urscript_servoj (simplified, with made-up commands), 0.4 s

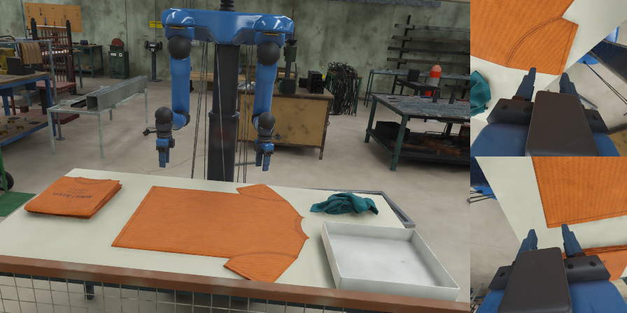R joints 1 -12 124 0 -112 -91, 350 -221 135, 0 0 -100, 100 0 0, 51. L joints 4 -22 132 0 -110 -62, 290 231 135, 0 0 -100, -85 -53 0, 50. Torso joints 770. Base. Camera 1822 178 736, -94 -5 -35, -7 100 6
right: servoj([0.0219, -0.2071, 2.1692, 0.0000, -1.9602, -1.5916])
right: rq_move(116)
left: servoj([0.0710, -0.3799, 2.3029, 0.0011, -1.9236, -1.0837])
left: rq_move(119)
set_torso([0.770])
set_base([0.000, 0.000, 0.0000])

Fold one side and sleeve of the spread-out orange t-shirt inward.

right: servoj([0.0193, -0.2021, 2.1846, -0.0005, -1.9803, -1.5894])
left: servoj([0.0744, -0.3751, 2.3204, 0.0017, -1.9456, -1.0868])
set_torso([0.727])
set_base([0.000, 0.000, 0.0001])
